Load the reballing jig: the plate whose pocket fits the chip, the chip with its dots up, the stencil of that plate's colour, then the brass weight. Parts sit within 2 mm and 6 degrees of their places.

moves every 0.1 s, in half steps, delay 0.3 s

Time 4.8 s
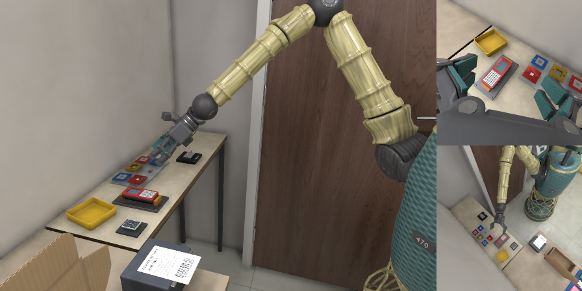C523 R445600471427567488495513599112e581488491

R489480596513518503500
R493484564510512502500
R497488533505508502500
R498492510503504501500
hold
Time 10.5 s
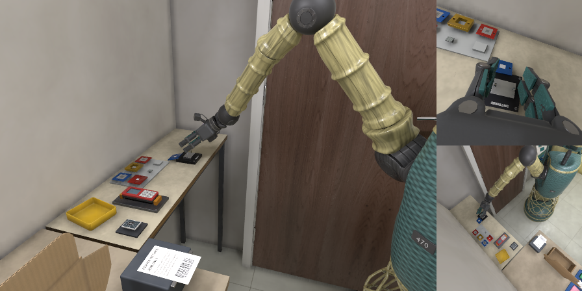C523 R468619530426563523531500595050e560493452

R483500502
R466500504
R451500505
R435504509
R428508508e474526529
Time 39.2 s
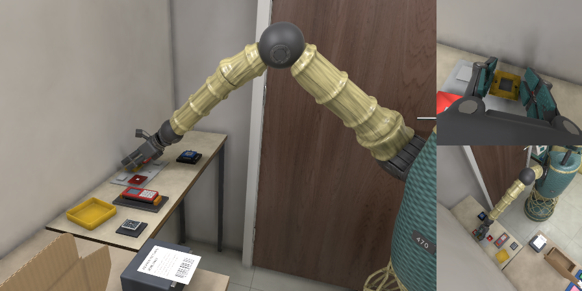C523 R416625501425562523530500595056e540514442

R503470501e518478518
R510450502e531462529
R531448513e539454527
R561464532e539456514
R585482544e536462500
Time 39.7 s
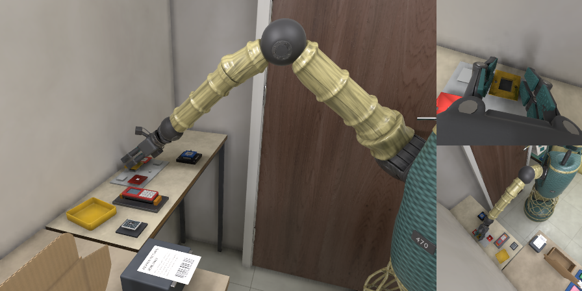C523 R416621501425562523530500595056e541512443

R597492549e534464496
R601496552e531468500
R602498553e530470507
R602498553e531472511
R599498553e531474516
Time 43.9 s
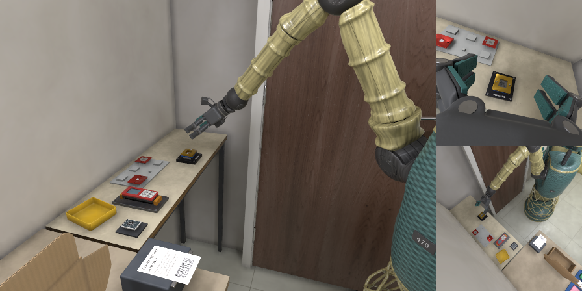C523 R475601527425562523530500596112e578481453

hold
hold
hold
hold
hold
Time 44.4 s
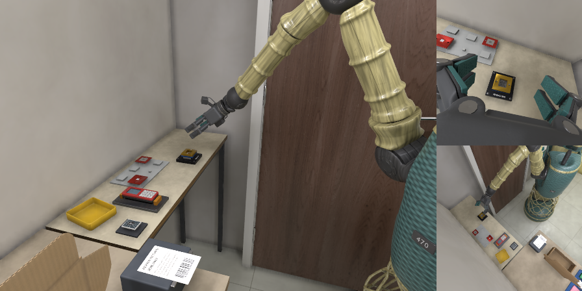C523 R475601527425562523530500596112e578481453

hold
hold
hold
hold
hold
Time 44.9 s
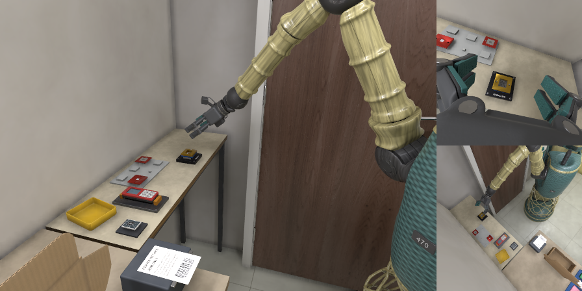C523 R475601527425562523530500596112e578481453

done
